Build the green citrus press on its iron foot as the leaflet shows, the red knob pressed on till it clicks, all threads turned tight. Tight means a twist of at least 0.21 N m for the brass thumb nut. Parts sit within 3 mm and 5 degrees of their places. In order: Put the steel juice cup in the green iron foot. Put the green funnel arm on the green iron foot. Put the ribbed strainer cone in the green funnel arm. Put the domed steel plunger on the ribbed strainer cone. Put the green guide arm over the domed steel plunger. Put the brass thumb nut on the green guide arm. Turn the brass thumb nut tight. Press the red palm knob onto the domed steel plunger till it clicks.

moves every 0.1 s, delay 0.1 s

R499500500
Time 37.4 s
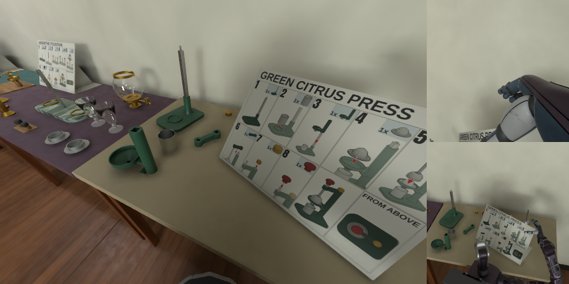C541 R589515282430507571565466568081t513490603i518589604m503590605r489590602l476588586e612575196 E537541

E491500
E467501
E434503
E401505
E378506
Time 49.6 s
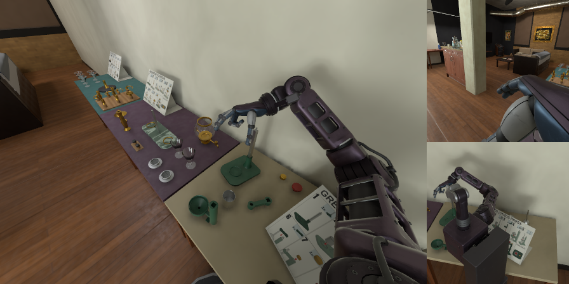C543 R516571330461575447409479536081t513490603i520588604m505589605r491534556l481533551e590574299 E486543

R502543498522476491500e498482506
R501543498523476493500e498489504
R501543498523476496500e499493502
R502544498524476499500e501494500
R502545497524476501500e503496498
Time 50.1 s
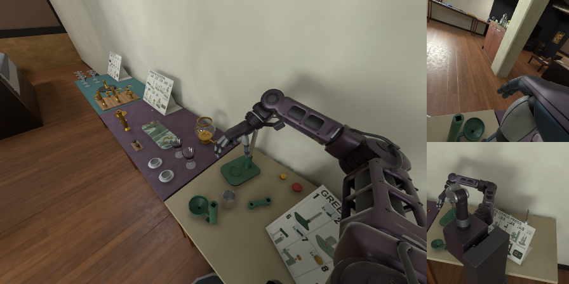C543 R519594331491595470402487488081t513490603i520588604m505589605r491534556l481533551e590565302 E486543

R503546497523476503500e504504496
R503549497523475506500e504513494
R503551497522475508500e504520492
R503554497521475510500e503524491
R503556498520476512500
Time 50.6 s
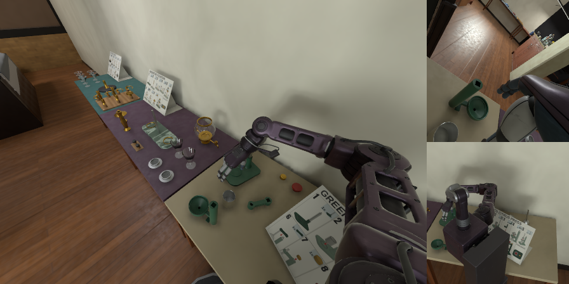C543 R520619331488599506417494444081t513490603i520588604m505589605r491534556l481533551e591569300 E486543

R503560498518477513500
R503559498515480513500
R502552498511484511500
R501540499508488508500
R500523500505493504500
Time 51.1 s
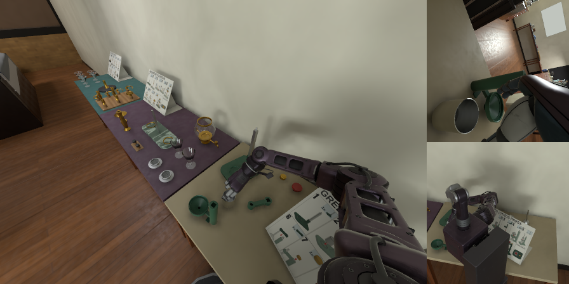C543 R521648331462589524444499417081t513490603i520588604m505589605r491534556l481533551e589584296 E486543

R500508499
hold
R499499499
hold
hold
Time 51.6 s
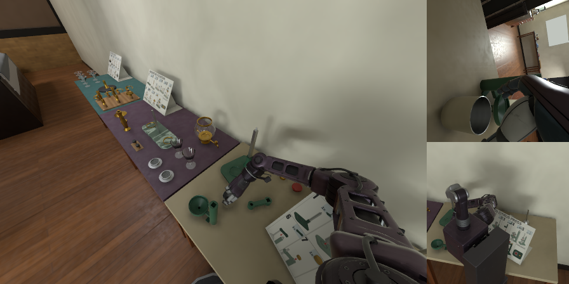C543 R521654331457587525450500414081t513490603i520588604m505589605r491534556l481533551e587588295 E486543

hold
R498499499
hold
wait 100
R499505499t500503501i500498501m500498500
R498510499t500509501i500492501m500495500
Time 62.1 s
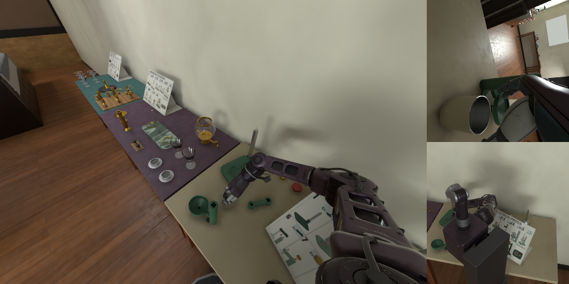C543 R521654331457587525450500414081t513491603i520588604m505589605r491534556l481533551e587587295 E486543

R498514499500500501500m500495500
R498516499t500506500m500495500
R499516499t500505500i500496500m500495500
R499512499t500506500i500495500m500495500
R500508499t500507500m500495500
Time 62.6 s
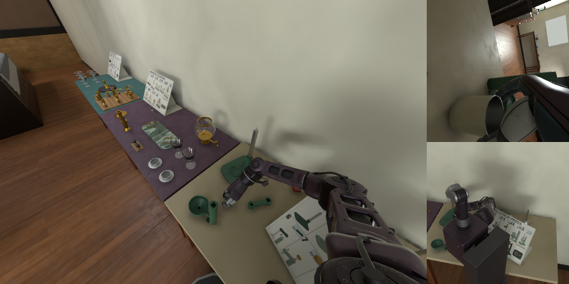C543 R521662331456586525450500414066t513501604i520578605m505581605r491534556l481533551e584592295 E486543

R499505499t500506500i500496500m500495500
Rt500506500i500495500m500495500
Rt500505500m500495500
Rt500500501i501500500m500495500
Ri500501500m500495500
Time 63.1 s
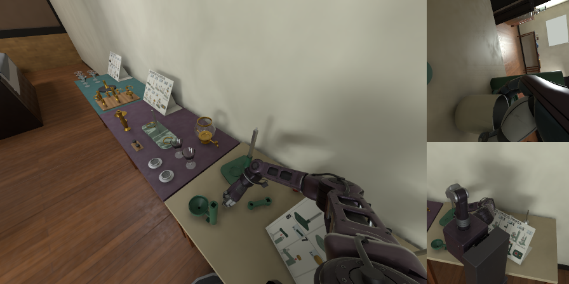C543 R521664331456586525450500414054t513507604i520574605m505573605r491534556l481533551e583593295 E486543

Rt500505500i500498500m500499500l501500499
Rt501516498i499493500m500496499r500500498l501500498
Rt502524496i499489499m500492498
Rt501524496i499488499m500489498r500500497l501500498
Ri499486499m500487498l501500498
R499498499r500500498
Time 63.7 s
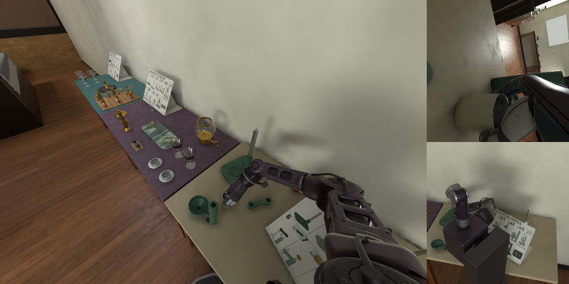C543 R521664331456586525450500414051t513510605i520573605m505573605r491534553l482533548e583593295 E486543

R499497499t501523496r500500498l500500498
R499493500r500500498l500500498e503494502
R499488500e505491502
R501478502500503500500m500489498r500500498l500501498e510487500
R506466507500507500500e516482497
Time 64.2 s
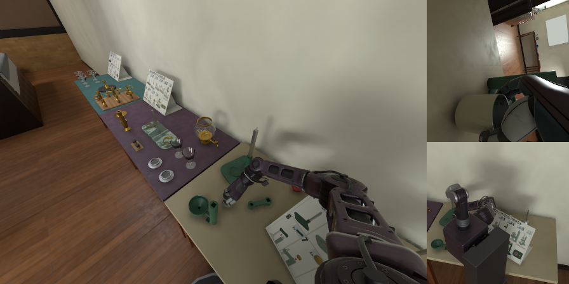C543 R520660331456586525449500414051t513509605i520573605m505572605r492534550l482533545e584591296 E486543

R512464519500514500500e517480497
R519472536500521500500r500501498l500501499
R521485550500526500500
R519496558500529500500
R514505558500528500500
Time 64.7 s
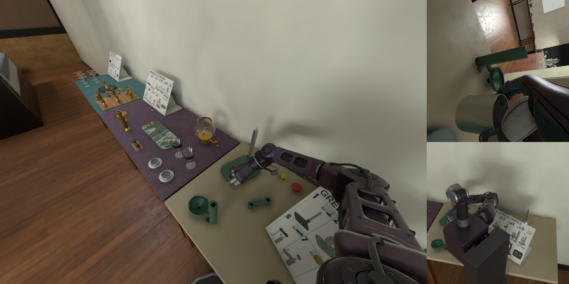C543 R529647348467587538424500435051t513509605i520573605m505572605r492535548l482534544e590583295 E486543

R509510555500525500500
R504513546501519499500
R501516535501513499500
R500514521501507499500
R499507508
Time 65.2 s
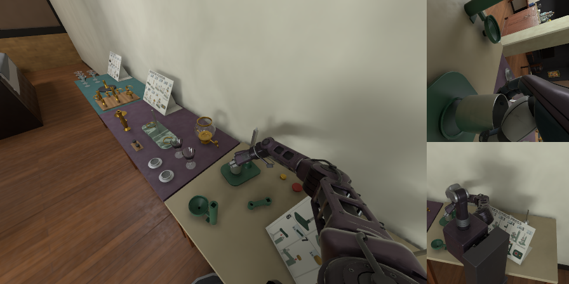C543 R534653372482587546406499465051t513509605i520573605m505572605r492535548l482535543e577589302 E486543

hold
hold
hold
R499500499500501500500
hold
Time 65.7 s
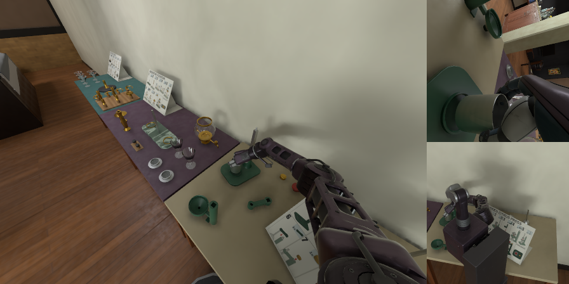C543 R534655374483587547406500466051t513509605i520573605m505572605r492535548l482535543e573590304 E486543

R500502498
R501507498500500501500
R502510498
R501510498
R499508498
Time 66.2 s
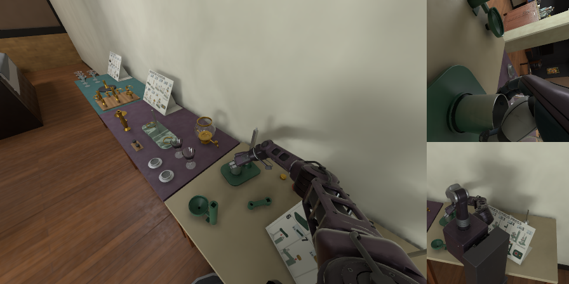C543 R534658374482587547406499466051t513509605i520573605m505572605r492535548l482535543e572591304 E486543

R499505499
R499503499
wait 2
Rt502518498i499490500m500491499r500501500
R500500499t501506500i500497500m500497500
Rt500499500i500501500m500501500r500499500
R499498499t500497500i500503500m500503500r500499500
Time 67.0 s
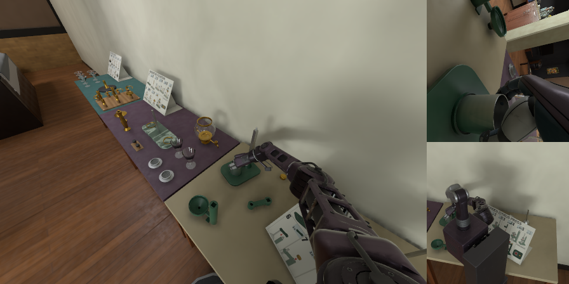C543 R534660374482586547406499466053t512508605i520573605m505573605r492535548l482535543e570593304 E486543

R499489499t500495500i500505500m500505500e509492500
R499478497t501489500i500509500m500510500r500500502l500500501e519486499
R498467487498494499500t501491500i500505500m500506500r500499505l500499505
R497462474495488497500t501495500m500502500
R496464466492480495500i500499500l500499502
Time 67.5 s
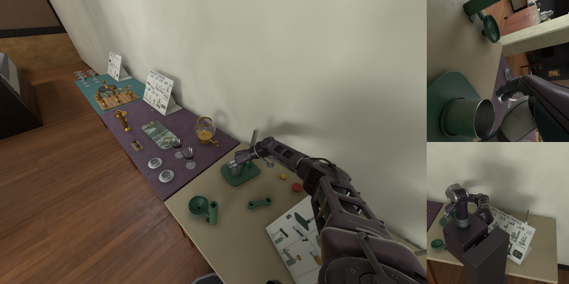C543 R534650370481588544408499462072t512497605i520582605m505582605r492534551l482534546e576588303 E486543

R493469463490474493500t500501500r500500502l500500501
R491475464490470490500r500500502l500500501e497481510
R490479467491470489500e491477515
R489482469492470488500r500501502l501499502e486475518
R488483470493470488500e482469520
